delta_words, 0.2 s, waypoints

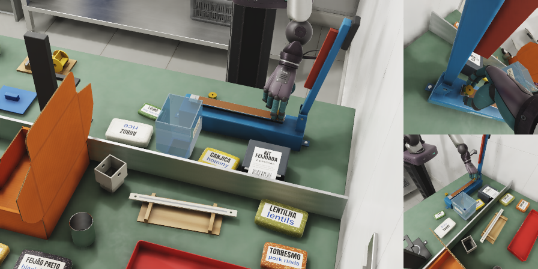R 272 1131 1221, -1 100 -2, -43 -2 -90, 30, tips 15 24 124, 24 69 125, 7 69 126, -10 41 66, -21 40 59. Base. Camera 2055, 3 71 70, 100 -4 0

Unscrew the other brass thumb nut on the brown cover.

R right 0 close 10t500505500i500495500m500494500r500500500l500500499 B500500500
